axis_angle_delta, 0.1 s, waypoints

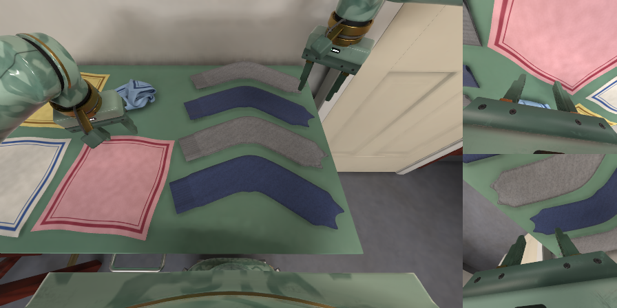R 563 -207 894, -1 -1 -100, 54 84 -1, 59. L 478 279 835, 21 6 -98, -30 95 0, 55. Base. Head 0 60. Camera 211 0 1188, 50 0 -87, 0 -100 0

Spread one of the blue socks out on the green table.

right position: 0.0 0.2 -0.2; rotation: 0.07 -0.64 0.76 0.5
left position: 0.4 -0.6 0.0
base: 0.0 0.0 0.0
head: 0.0 -0.6
